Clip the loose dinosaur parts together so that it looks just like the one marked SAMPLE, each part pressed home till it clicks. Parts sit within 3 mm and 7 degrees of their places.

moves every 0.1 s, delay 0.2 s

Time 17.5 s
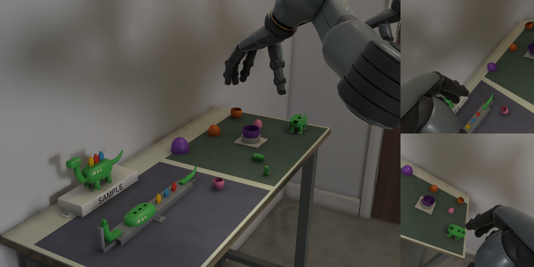C523 R625582590500600501433500574096t517487622i529606624m506607625r482607621e710591588 L536579509501600500567500426096t517513622i529394623m506393625r482393621e559547400

hold
B502500505
B506500519
L499500500 B510500537
R497501500 B514501553
L497501498 B518501562
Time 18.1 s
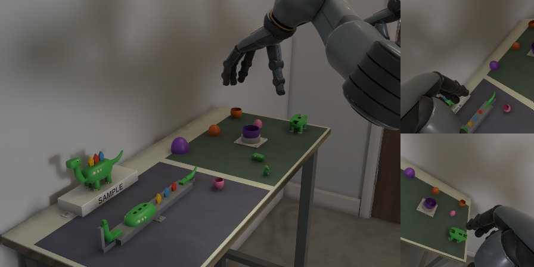C523 R617581590500600501429499570096t517487622i529606624m506607625r482607621e702591592 L533578504500600500571500429096t517513622i529394623m506393625r482393621e561547397

B518501562
B517501557
R501499500 B514501548
B510500533
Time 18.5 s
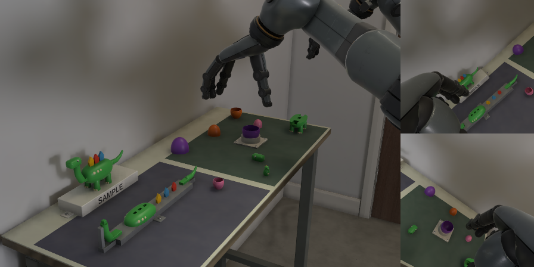C523 R589582584500600501417500556096t517487622i529606623m506607625r482607621e673591602 L521579484501600501583500444096t517513622i529394623m506393625r482393621e571547384

R502499500 L502499501 B504500514
L502499502
R503500501
hold
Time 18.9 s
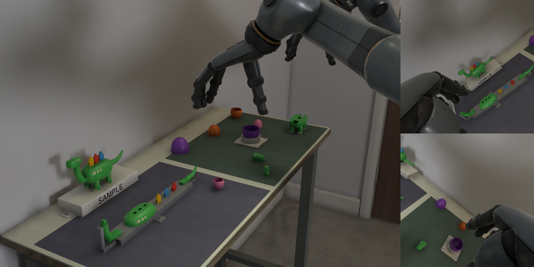C523 R580581580500600501414500550096t517487622i529606623m506607625r482607621e662591604 L519579477501600501586500449096t517513622i529394623m506393625r482393621e575547380

hold
hold
hold
hold
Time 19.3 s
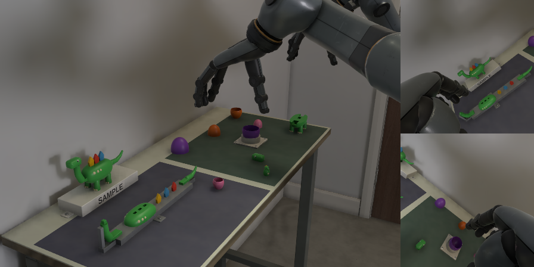C523 R580582581500600501414500551096t517487622i529606623m506607625r482607621e663591604 L519579477500600501586500449096t517513622i529394623m506393625r482393621e575547380

hold
hold
Rr501485501
Rr504457493
Rr505437466
